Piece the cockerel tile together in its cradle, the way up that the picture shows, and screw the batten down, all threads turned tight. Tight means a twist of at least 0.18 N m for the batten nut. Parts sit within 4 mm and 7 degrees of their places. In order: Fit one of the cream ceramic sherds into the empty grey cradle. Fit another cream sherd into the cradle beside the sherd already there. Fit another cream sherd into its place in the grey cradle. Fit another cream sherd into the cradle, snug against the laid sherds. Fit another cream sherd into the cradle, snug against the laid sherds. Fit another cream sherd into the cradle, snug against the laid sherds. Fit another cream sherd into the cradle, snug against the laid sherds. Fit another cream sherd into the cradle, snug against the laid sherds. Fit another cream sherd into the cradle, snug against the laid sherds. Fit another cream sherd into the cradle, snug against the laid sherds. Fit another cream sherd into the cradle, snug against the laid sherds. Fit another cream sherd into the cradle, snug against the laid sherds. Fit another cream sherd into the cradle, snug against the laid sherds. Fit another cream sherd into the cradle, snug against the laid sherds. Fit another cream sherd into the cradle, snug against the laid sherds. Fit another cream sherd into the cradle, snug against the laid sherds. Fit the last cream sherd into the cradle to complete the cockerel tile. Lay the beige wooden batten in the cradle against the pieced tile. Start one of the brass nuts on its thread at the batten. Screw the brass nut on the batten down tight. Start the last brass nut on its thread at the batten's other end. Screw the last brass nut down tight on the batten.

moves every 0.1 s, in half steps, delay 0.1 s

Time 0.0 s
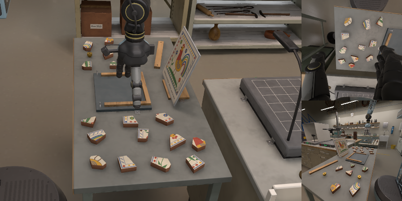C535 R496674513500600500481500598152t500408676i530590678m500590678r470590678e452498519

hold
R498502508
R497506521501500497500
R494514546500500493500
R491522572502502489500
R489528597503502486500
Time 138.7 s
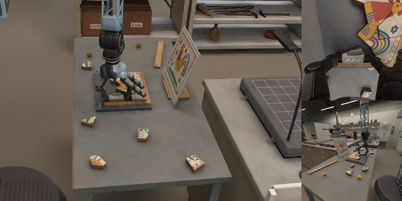C535 R478742597511599502598489515070t500457675i530626655m500551678r470625657e458563629

R495488496505500471500e424536589
R493490500503500475500e439534565
R491494504501500480500e454528546
R492496503501500487500e469520529
R497498499e485508514
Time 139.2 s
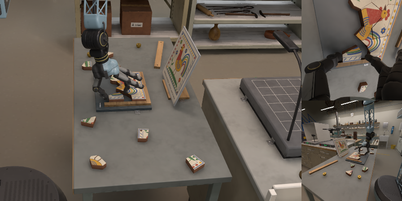C535 R476740598531595505594468514070t500457675i530626655m500551678r470625657e445570645

R500500500499500498500e497504502
hold
hold
hold
hold
R509500499
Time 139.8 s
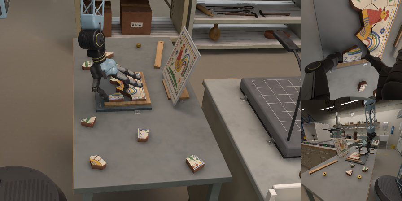C535 R476740598533594505593467514070t500457675i530626655m500551678r470625657e444571645

R519500500
R526500500
R529500501t500500501
R532500501
R529500501
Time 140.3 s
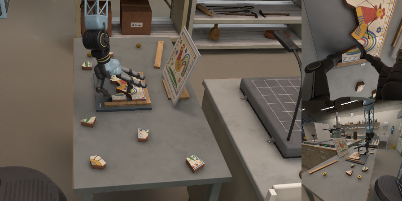C535 R482740598533594505593467514070t500457676i530626655m500551678r470625657e448569641

R522500500t500501501
R513498499t500502500
hold
R502500499t500502499
Rt500502498
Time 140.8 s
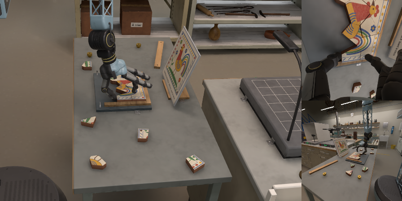C535 R486740598533594505593467514070t500458676i530626655m500551678r470625657e450568639

hold
Rt500501498
Rt500500499
Rt500499500
Rt500498502
Rt500498503
Rt500499501
R500498500i500498502m500498500r500500499
R496490500m500495500
R491478504r500501499e492476505
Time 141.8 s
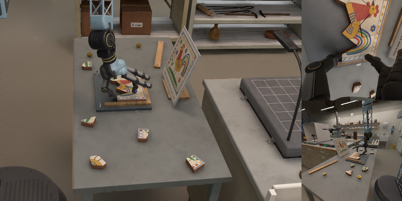C535 R486739598533594505593467514069t500456676i530625656m500549678r470621660e450568640

R484466522500506507500m500495500e495448496
R479462552499514517500m500495500e505420478
R477468583498522523500t500502500i500499501r500503497
R477478605498526523500t500507499i500495505m500490499r500499500
R475486616499528517500t500499500i500500499m500499500r500504496
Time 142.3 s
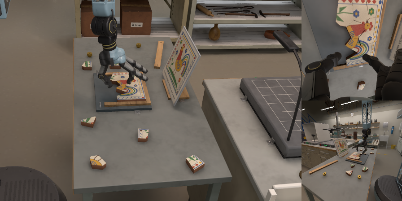C535 R480731614520598500598480500059t500458676i530623658m500541678r470620661e450550635

R474494619501530509500i500501499r500503497
R472498620502530506500i500503497r500506494
R474500619502528506500t500498500r500503497
R475500616502528506500r500503497
R475500616502528506500r500503497
